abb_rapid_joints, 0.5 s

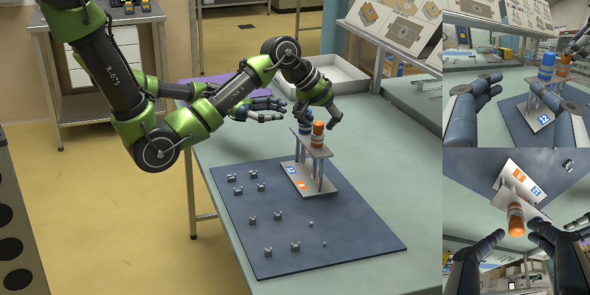R joints 3 13 107 -21 -79 -114, 639 -256 212, 40 23 -89, -46 89 2, 37, tips 0 -28 146, 12 26 147, -12 27 147. L joints -9 20 53 94 -78 -17, 664 -63 157, 69 -72 0, -72 -69 0, 45, tips 0 31 145, 12 -30 146, -12 -30 146. Torso joints 739. Base. Camera -81 -1025 735, 43 75 -50, 86 -51 -2
T_ROB_R: MoveAbsJ [3.2,12.7,107.5,-21.3,-78.8,-114.0], vmax, fine, tool0;
T_ROB_R: g_MoveTo 36.9;
T_ROB_R: Set_thumb [0.0,-27.6,145.7];
T_ROB_R: Set_index [11.5,26.0,146.6];
T_ROB_R: Set_middle [-11.5,26.6,146.6];
T_ROB_L: MoveAbsJ [-8.8,20.4,52.9,93.8,-77.8,-17.5], vmax, fine, tool0;
T_ROB_L: g_MoveTo 44.7;
T_ROB_L: Set_thumb [0.0,31.4,145.4];
T_ROB_L: Set_index [11.5,-30.3,146.5];
T_ROB_L: Set_middle [-11.5,-30.5,146.3];
Set_torso [738.5];
Set_base [0.0,0.0,0.0];

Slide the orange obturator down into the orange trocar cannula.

T_ROB_R: MoveAbsJ [3.8,7.7,123.9,-20.5,-89.3,-118.5], vmax, fine, tool0;
T_ROB_R: g_MoveTo 36.5;
T_ROB_R: Set_thumb [0.0,-27.6,145.8];
T_ROB_R: Set_index [11.5,26.2,146.5];
T_ROB_R: Set_middle [-11.5,26.7,146.6];
T_ROB_L: MoveAbsJ [-8.8,20.2,53.2,93.7,-77.8,-17.4], vmax, fine, tool0;
T_ROB_L: g_MoveTo 44.8;
T_ROB_L: Set_thumb [0.0,31.2,145.0];
T_ROB_L: Set_index [11.5,-30.7,147.0];
T_ROB_L: Set_middle [-11.5,-31.2,146.6];
